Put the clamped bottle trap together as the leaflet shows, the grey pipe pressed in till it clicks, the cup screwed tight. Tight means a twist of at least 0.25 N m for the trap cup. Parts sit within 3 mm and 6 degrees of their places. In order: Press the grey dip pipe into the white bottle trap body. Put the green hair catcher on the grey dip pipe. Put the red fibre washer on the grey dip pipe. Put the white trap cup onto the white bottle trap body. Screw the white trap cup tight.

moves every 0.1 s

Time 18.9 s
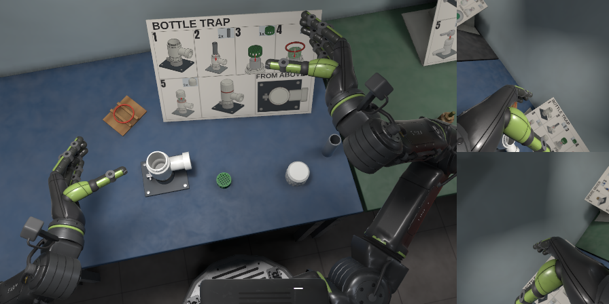C571 R522647350416512553554511583096t515488623i521606624m504606625r487607622l472604602e601690319 L436682311559518578580477445096t515512623i521394624m504394625r487393622l472396602e381723239

R500499499 L500499499
R501496499 L500496499
R501489499e500491500 L500489499e500491500
R501481498e500482500 L501481499e500482500
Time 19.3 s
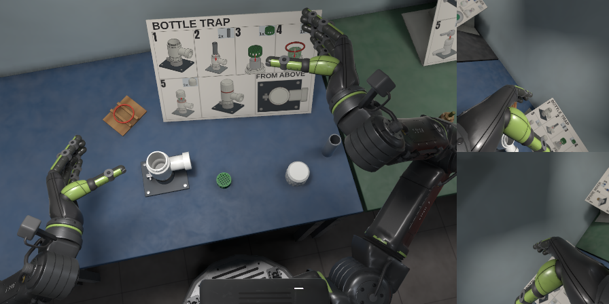C571 R522644350416512553554511583096t515488623i521606624m504606625r487607622l472604602e601689319 L436678311559518578580477445096t515512623i521394624m504394625r487393622l472396602e381721239

R500475498e500476500 L501475499e500476501
R500474499e498476500 L501473499e500475503
R501477499e499479500 L501477499e500479502
R501480499e500481500 L501481499e500482500
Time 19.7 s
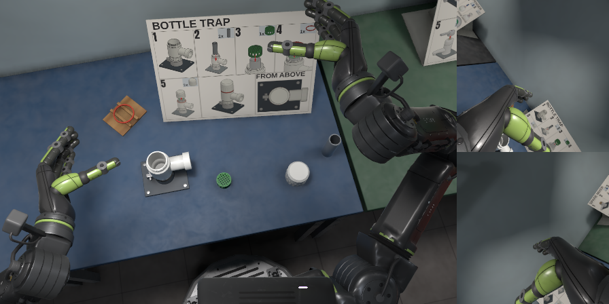C571 R522634350416512553554511583096t515488623i521606624m504606625r487607622l472604602e600679319 L436668311559518578580476445096t515512623i521394624m504394625r487393622l472396602e381711240

R501484499e502483500 L501485499e500484496
Re503490500 L500491498e498491495
L500497498
hold
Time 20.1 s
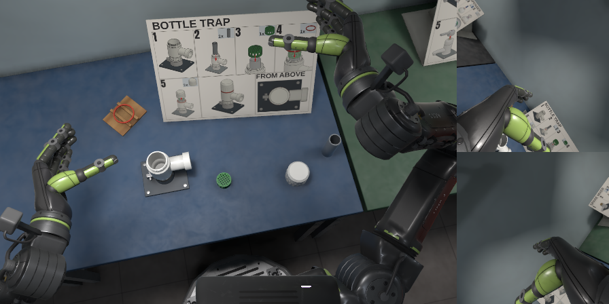C571 R522631350416512553554512583096t515488623i521606624m504606625r487607622l472604602e601674319 L436666311559518578580477445096t515512623i521394624m504394625r487393622l472396602e381707238

hold
hold
hold
B499505497
B498513491
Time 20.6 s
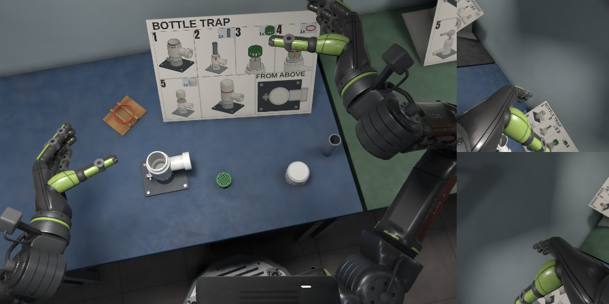C571 R522631350416512553554512583096t515488623i521606624m504606625r487607622l472604602e601674319 L436666311559518578580477445096t515512623i521394624m504394625r487393622l472396602e380707239

R498498497 B497523484
B496532479
B495540474
B494547468
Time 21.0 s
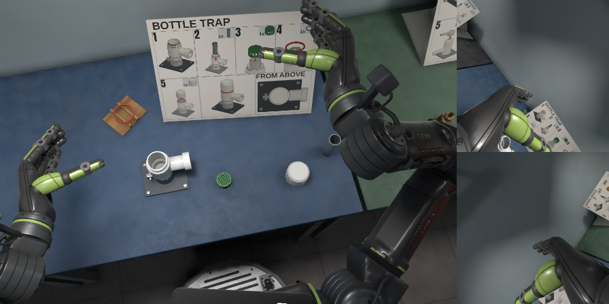C571 R518631343419512558559511580096t515488623i521606624m504606625r487607622l472604602e594674308 L429665310564518574576477440096t515512623i521394624m504394625r487393622l472396602e369707240

B493553464
B493558461
B493561459
B493563458
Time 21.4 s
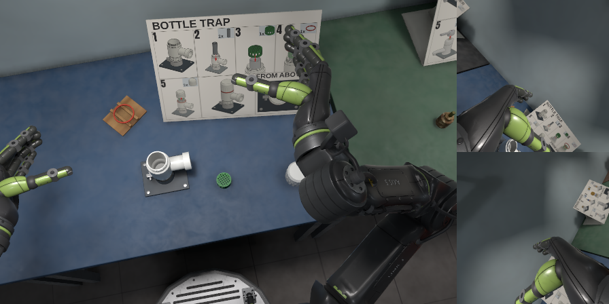C571 R511631332425512566567512574096t515488623i521606624m504606625r487607622l472604602e581674287 L419665308571518568570477433096t515512623i521394624m504394625r487393622l472396602e350707247

B492563458
B492562459
B493559460
B494555463
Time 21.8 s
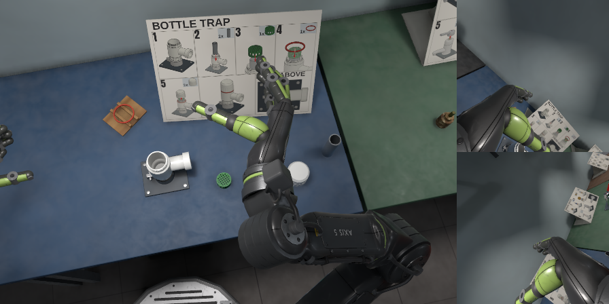C571 R497631319435512575576511564096t515488623i521606624m504606625r487607622l472604602e564674267 L403665308580518557560477423096t515512623i521394624m504394625r487393622l472396602e329707255

B494550466
B494543471
B495535476
B496527482
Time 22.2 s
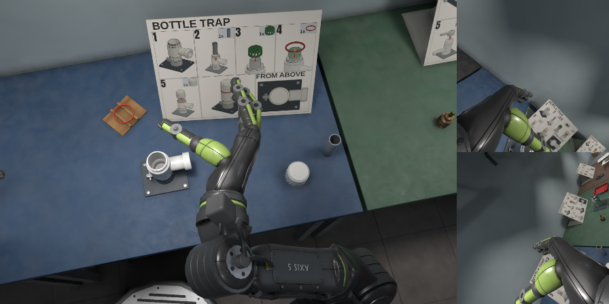C571 R487631312442512581582511557096t515488623i521606624m504606625r487607622l472604602e550675254 L393666309585518550553476418096t515512623i521394624m504394625r487393622l472396602e315707263

B498518488
hold
hold
hold
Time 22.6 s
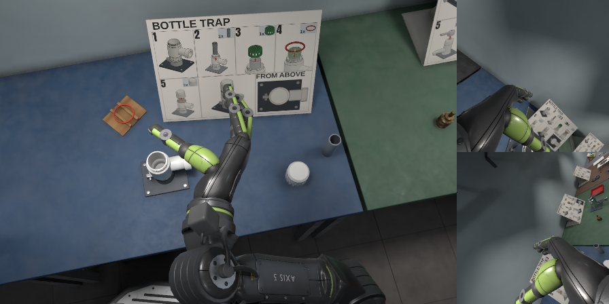C571 R485631310444512582583511555096t515488623i521606624m504606625r487607622l472604602e546675251 L391666310586518548551476417096t515512623i521394624m504394625r487393622l472396602e312706266

hold
hold
hold
hold
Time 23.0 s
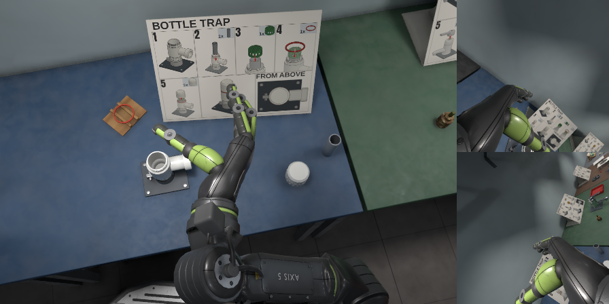C571 R486631310444512582583511555096t515488623i521606624m504606625r487607622l472604602e546674251 L392665310586518548551477417096t515512623i521394624m504394625r487393622l472396602e312707265

hold
hold
hold
hold
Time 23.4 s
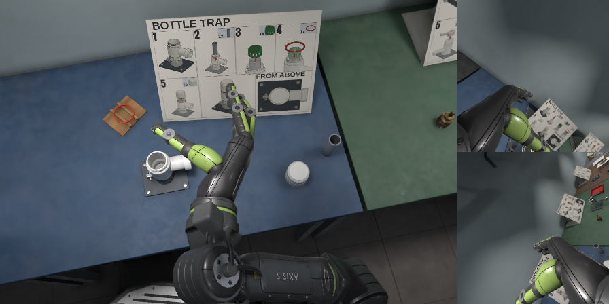C571 R486631311444512582583512555096t515488623i521606624m504606625r487607622l472604602e546674251 L392666310586518548551477417096t515512623i521394624m504394625r487393622l472396602e312707265

Ri499500500m500496500
Ri497500500m500476497r500484501l500495502
Ri496500500m501450480r500456492l502471507
Ri495500500m502446456r502438465l506442491
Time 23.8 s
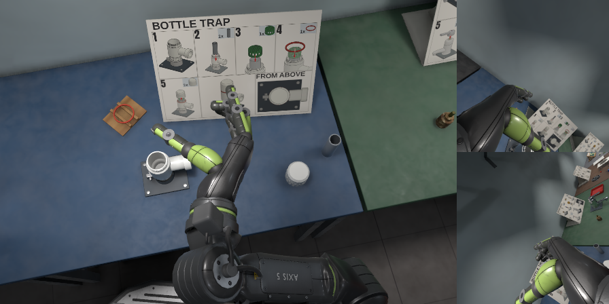C571 R486631311444512582583511555082t515488623i518605624m505565613r487573618l473584609e546674251 L391665310586518548551477417096t515512623i521394624m504394625r487393622l472396602e312707265

Rm502467457r503454448l507443463
Rm501489475l505469455
Rm500498493l501494468
Rm500499495l500500490
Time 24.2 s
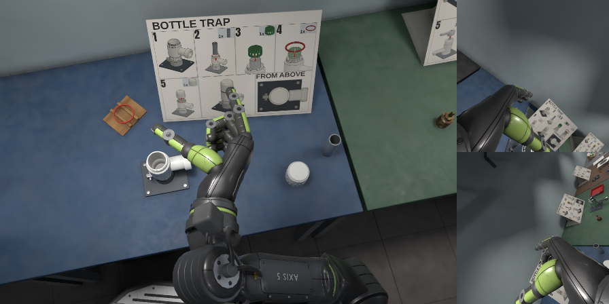C571 R486631311444512582583511555072t515488623i515605624m506544578r490540570l479539562e546674251 L391665310586518548551477417096t515512623i521394624m504394625r487393622l472396602e312707265

Rr500501496l500500495
hold
Rr500500498l500500498
R503502499499501499500t500509502i500485502r500500499
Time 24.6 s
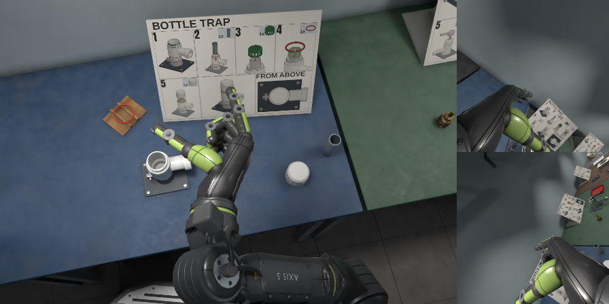C571 R486631311444512582583511555071t515488623i515605624m506544574r490540567l479539560e546674251 L391665310586518548551477417096t515512623i521394624m504394625r487393622l472396602e312707265

R510510501496503498500t500512502i500484502
R519520503493505497500t500513501i500491501
R527529505491507495500t500509500i500496500
R532535506490509494500t500505500i500493500m500500499r500500499l500501499
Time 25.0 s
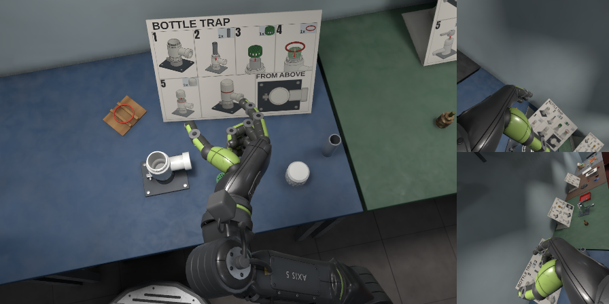C571 R495641313452524585588512546049t515503625i515590626m506544574r490540566l479539560e549678248 L391665310586518548551477417096t515512623i521394624m504394625r487393622l472396602e312707265

R535537507489509494500t500500499i500499500m500499500l500501500
R535538507488509494500t500510500i500491500m500500499
R535538507488510494500t500501500i500502500m500500501e510510483
R534538508488510493500
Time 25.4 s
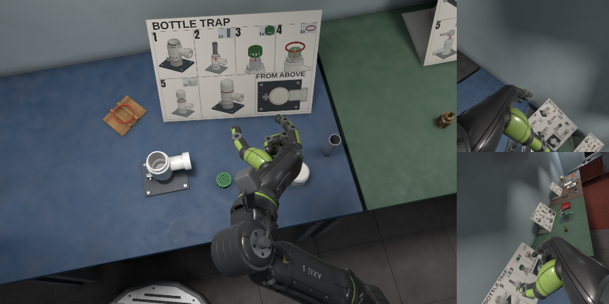C571 R511659317467543584594510531042t515508625i515586626m506544574r490540566l478539559e554684241 L392665310586518548551477417096t515512623i521394624m504394625r487393622l472396602e312707265

R534537508488510493500
R534538508488510493500
R534538508487510493500
R534538508489510494500
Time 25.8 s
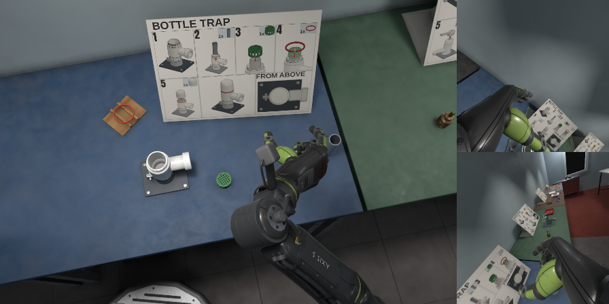C571 R525675320482558579598505518046t515505625i515589626m506544575r490540566l478539559e557688237 L392665310586518548551477417096t515512623i521394624m504394625r487393622l472396602e312707265

R534538507493507496500
R536539507496504498500
R537539507498502498500
R536539507499501499500
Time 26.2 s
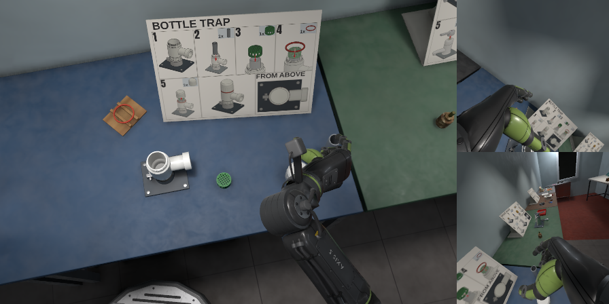C571 R543695324491565575599502511046t515505625i515589626m506544575r490540566l478539559e560694228 L392665310586518548551477417096t515512623i521394624m504394625r487393622l472396602e312707265

R535539507499501499500
R535539508499501499500
R535539508
R534538507500501500500
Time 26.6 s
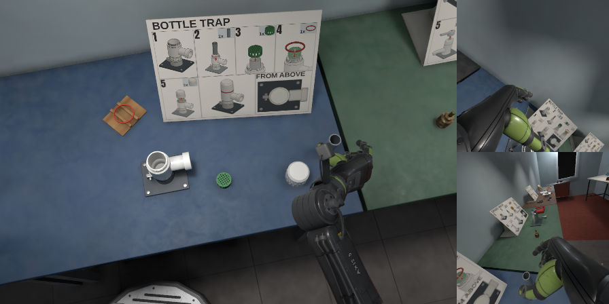C571 R556710327492567574600501510046t515505625i515589626m506544575r490540566l478539559e562697220 L392665310586518548551477417096t515512623i521394624m504394625r487393622l472396602e312707265

R531536506499502499500
R525533505
R516525503499501499500
R508516501
